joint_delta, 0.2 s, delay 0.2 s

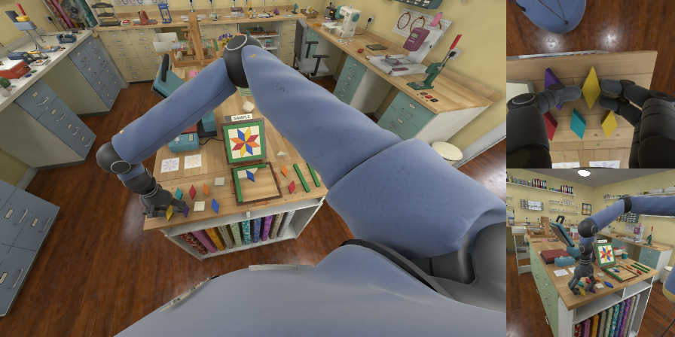R joints 93 -10 -111 103 -68 -2 120, 499 275 13, 0 0 -100, 13 99 0, 29, tips 0 -26 159, 15 25 160, -15 25 160. Torso joints 770. Base. Head -12 52. Camera 130 -17 718, 59 -13 -80, -22 -98 0

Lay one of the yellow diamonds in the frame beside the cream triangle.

R500500500500501499500490t500505500i500495500m500495500 B500500500
